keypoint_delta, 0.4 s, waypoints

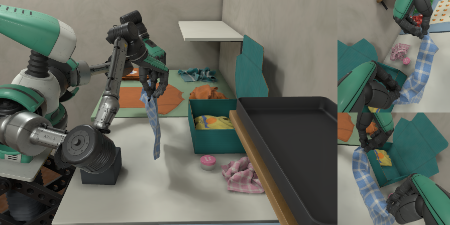R -53 337 943, -1 100 0, 78 1 63, 0, tips 16 38 123, 22 48 125, 3 47 125, -12 47 121, -28 49 110. L -59 338 1111, 0 100 0, -82 0 57, 0, tips 13 -40 124, 22 -50 126, 6 -49 126, -13 -47 122, -28 -49 109. Base. Camera 1418, 0 40 92, 100 0 0

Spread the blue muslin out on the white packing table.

R492499523491500499490501499t504534482i496478489m502489493r500501500l500500500 L493495530486499501493500496t507464480i496524488m499512493r500499500 B500500500
